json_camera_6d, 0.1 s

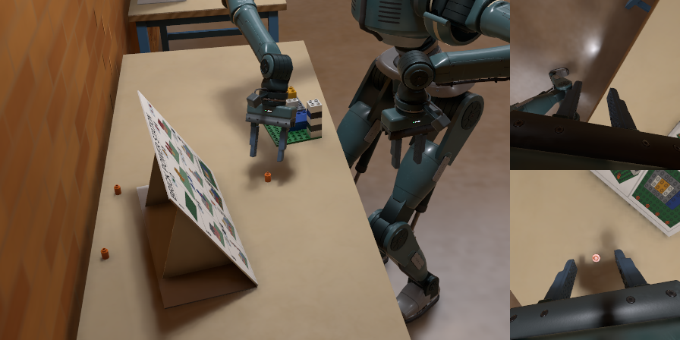R 29 -38 1619, -11 97 20, -94 -16 31, 58. L 319 -22 1413, 5 82 58, -96 20 -21, 39. Base. Camera 977, -4 -82 -58
{"right": {"position": [0.029, -0.038, 1.619], "rotation": [-0.337, 0.154, -0.929, -0.936, -0.165, 0.312], "gripper": 0.058}, "left": {"position": [0.319, -0.022, 1.413], "rotation": [0.289, 0.542, -0.789, -0.956, 0.205, -0.210], "gripper": 0.039}, "base": [0.000, 0.000, 0.000]}

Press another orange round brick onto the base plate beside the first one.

{"right": {"position": [0.031, -0.025, 1.625], "rotation": [-0.344, 0.153, -0.926, -0.932, -0.171, 0.318], "gripper": 0.058}, "left": {"position": [0.319, -0.022, 1.413], "rotation": [0.289, 0.542, -0.789, -0.956, 0.205, -0.210], "gripper": 0.039}, "base": [0.000, 0.000, 0.000]}
